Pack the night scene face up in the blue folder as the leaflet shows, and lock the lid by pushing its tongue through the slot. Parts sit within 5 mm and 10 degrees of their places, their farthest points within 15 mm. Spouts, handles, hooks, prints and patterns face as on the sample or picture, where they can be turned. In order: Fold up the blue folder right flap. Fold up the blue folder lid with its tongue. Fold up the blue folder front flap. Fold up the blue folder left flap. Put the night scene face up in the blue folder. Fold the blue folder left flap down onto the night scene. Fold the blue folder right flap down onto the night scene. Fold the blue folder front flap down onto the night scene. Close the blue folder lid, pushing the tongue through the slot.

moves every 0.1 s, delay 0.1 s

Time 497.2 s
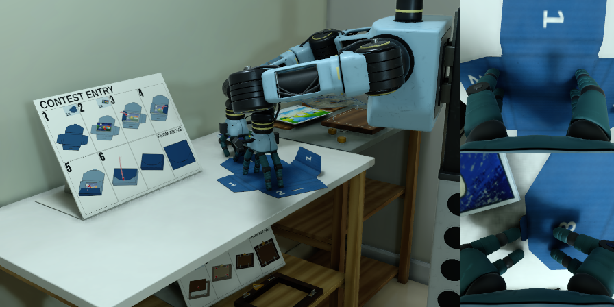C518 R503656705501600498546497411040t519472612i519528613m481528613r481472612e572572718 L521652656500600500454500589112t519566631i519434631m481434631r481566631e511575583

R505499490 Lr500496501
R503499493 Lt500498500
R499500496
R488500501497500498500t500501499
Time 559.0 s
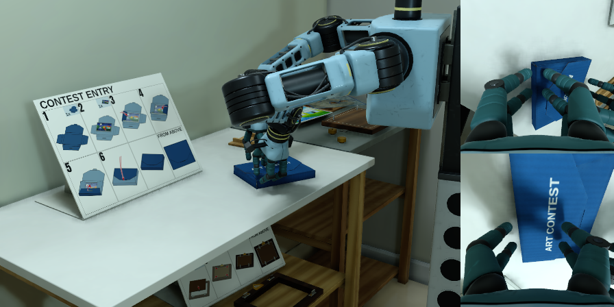C518 R521643675505599490545489411075t519454631i519545631m481546632r481456632e576562723 L523644642481591537458458581018t519517631i519484631m481483631r481517631e509572552

R517454524i500517499 L498461480492500496500t500536500i500463500m500463500r500536500e499471487
R519452525t500493499e529475519 L498459479491500496500t500532500i500467500m500467500r500533500
R518455523501499500500 L498462479491500496500i500475499m500475499r500525499
R515461520 L498466482493501496500t500512499i500485499m500485499r500515499
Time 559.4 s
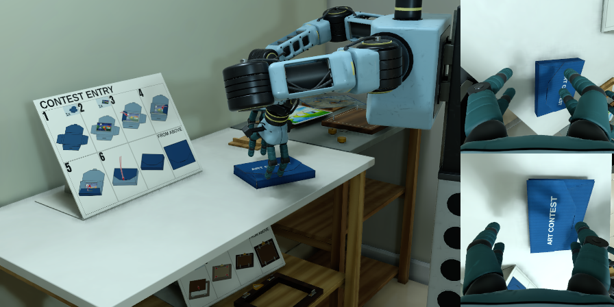C518 R526628682504600491545490411111t519435631i519566631m481567631r481434631e584555730 L522633635485594530457466584089t519554632i519449633m481449632r481551632e509564547

R510473513 L499477488495501497500
R506485507 L499487493497500498500
hold
R501498501
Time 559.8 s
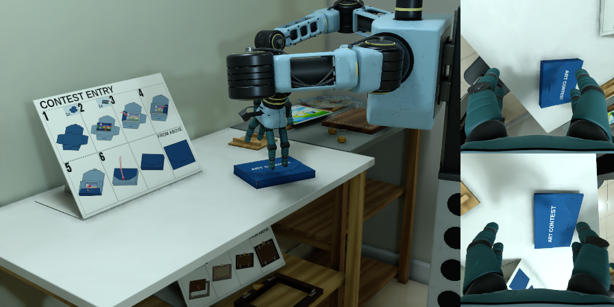C518 R529618688504600492546491412111t519433630i519567631m481568630r481433630e591550733 L522624630488596524456473586112t519566631i519434631m481434631r481566631e510559544

hold
hold
hold
hold
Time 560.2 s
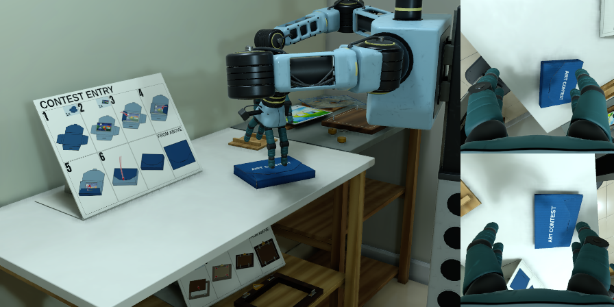C518 R529618688504600492546491412111t519433630i519567631m481568630r481433630e591550733 L521623630488597523456474586112t519566631i519434631m481434631r481566631e510558544

hold
hold
hold
hold
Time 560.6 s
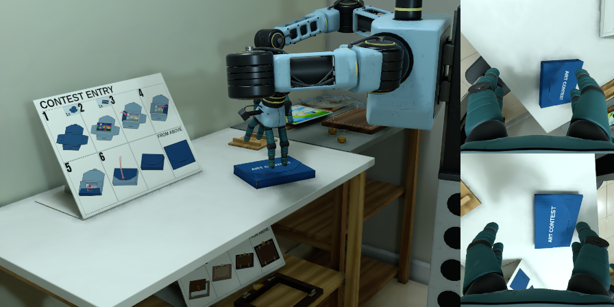C518 R529618688504600492546491412111t519433630i519567631m481568630r481433630e591550733 L521623630488597523456474586112t519566631i519434631m481434631r481566631e510558544

hold
hold
hold
hold
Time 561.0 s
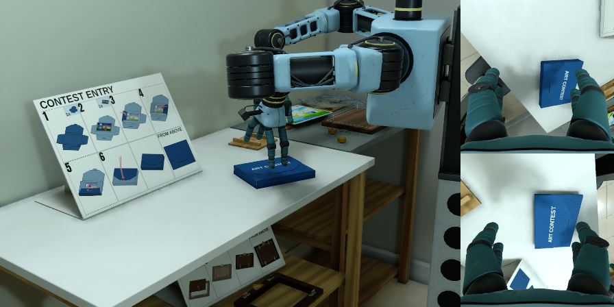C518 R529618688504600492546491412111t519433630i519567631m481568630r481433630e591550733 L521623630488597523456474586112t519566631i519434631m481434631r481566631e510558544

done
